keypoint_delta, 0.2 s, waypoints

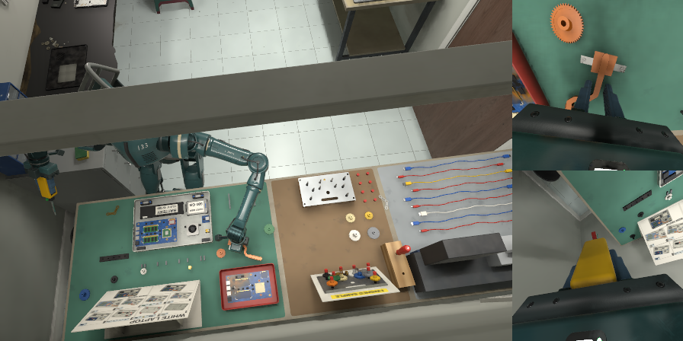R -877 1177 446, -16 81 -56, 96 0 -28, 42. L -124 1507 285, 1 100 0, 22 0 97, 23. Base. Camera 1529, -3 92 40, 100 3 0

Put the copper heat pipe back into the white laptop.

R501499501509501496490501502 L500500500495499477505499522 B500500500
